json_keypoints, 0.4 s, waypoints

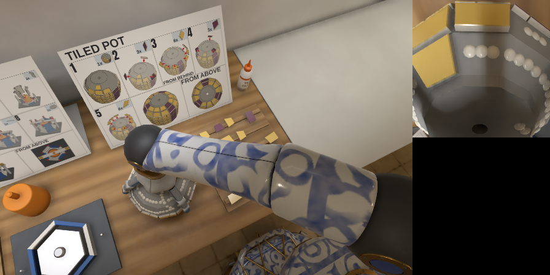R 522 309 87, 1 1 -100, -74 67 0, 142, tips 0 -90 141, 77 46 141, -80 45 140. Base. Camera 355 304 713, 34 -22 -91, -44 -90 5
{"arm": {"points": [520.9, 308.7, 206.7, 582.1, 255.2, 86.9, 461.7, 363.7, 86.6], "thumb": [0.0, -90.2, 141.0], "index": [77.0, 45.7, 141.4], "middle": [-80.3, 44.9, 140.4]}, "base": [0.0, 0.0, 0.000]}

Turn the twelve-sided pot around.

{"arm": {"points": [519.4, 309.8, 207.6, 600.7, 297.4, 88.4, 440.2, 319.7, 86.8], "thumb": [-1.0, -66.9, 148.2], "index": [48.8, 23.2, 150.4], "middle": [-40.5, 28.0, 151.3]}, "base": [0.0, -0.1, 0.000]}
